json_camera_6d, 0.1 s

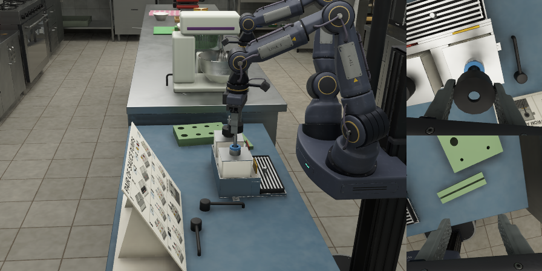R 171 -236 1907, -1 92 40, 9 -40 91, 61. L 107 -29 1522, -1 91 41, -26 39 -88, 48. Base. Camera 820, 1 -92 -40
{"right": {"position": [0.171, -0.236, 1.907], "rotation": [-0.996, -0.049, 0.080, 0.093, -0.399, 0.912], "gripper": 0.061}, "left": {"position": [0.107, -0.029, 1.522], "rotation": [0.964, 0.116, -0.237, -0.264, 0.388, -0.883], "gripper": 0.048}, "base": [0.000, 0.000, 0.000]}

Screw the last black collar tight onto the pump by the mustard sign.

{"right": {"position": [0.170, -0.236, 1.907], "rotation": [-0.996, -0.049, 0.079, 0.092, -0.400, 0.912], "gripper": 0.061}, "left": {"position": [0.107, -0.011, 1.530], "rotation": [0.964, 0.118, -0.237, -0.264, 0.389, -0.883], "gripper": 0.035}, "base": [0.000, 0.000, 0.000]}
